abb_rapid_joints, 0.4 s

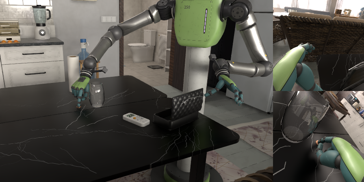R joints 50 50 -75 63 78 -22 -4, 648 -383 763, 10 3 -99, 96 25 11, 0, tips 33 78 94, 29 111 121, 5 40 64, -10 37 59, -22 38 55. L joints -14 28 -21 125 -34 -71 119, 454 270 860, 69 -17 -70, -36 -92 -13, 96, tips 15 32 111, 21 -125 111, 4 -126 112, -12 -126 109, -30 -122 87. Camera 1508 502 1223, -80 -51 -31, -54 84 2
T_ROB_R: MoveAbsJ [50.3,49.8,-74.8,63.0,77.7,-21.5,-4.0], vmax, fine, tool0;
T_ROB_R: g_MoveTo 0.0;
T_ROB_R: Set_thumb [32.7,77.6,94.2];
T_ROB_R: Set_index [28.9,110.5,121.4];
T_ROB_R: Set_middle [5.1,40.3,63.8];
T_ROB_R: Set_ring [-9.6,37.1,59.2];
T_ROB_R: Set_little [-21.9,37.6,54.7];
T_ROB_L: MoveAbsJ [-13.9,28.1,-21.1,125.3,-34.1,-70.9,119.2], vmax, fine, tool0;
T_ROB_L: g_MoveTo 96.0;
T_ROB_L: Set_thumb [15.5,32.3,110.6];
T_ROB_L: Set_index [20.6,-125.2,111.1];
T_ROB_L: Set_middle [3.7,-125.9,112.3];
T_ROB_L: Set_ring [-12.5,-126.3,108.6];
T_ROB_L: Set_little [-29.6,-121.8,87.4];

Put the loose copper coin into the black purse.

T_ROB_R: MoveAbsJ [50.9,50.3,-74.7,64.0,76.9,-22.5,-3.0], vmax, fine, tool0;
T_ROB_R: Set_thumb [32.7,77.6,94.1];
T_ROB_R: Set_index [28.9,108.0,122.4];
T_ROB_R: Set_middle [5.1,40.3,63.6];
T_ROB_R: Set_ring [-9.6,37.2,59.1];
T_ROB_R: Set_little [-21.8,37.6,54.6];
T_ROB_L: g_MoveTo 95.6;
T_ROB_L: Set_thumb [15.4,32.4,110.6];
T_ROB_L: Set_index [20.7,-125.1,111.1];
T_ROB_L: Set_middle [4.1,-125.7,112.8];
T_ROB_L: Set_ring [-12.4,-126.3,108.6];
T_ROB_L: Set_little [-29.7,-122.0,87.5];
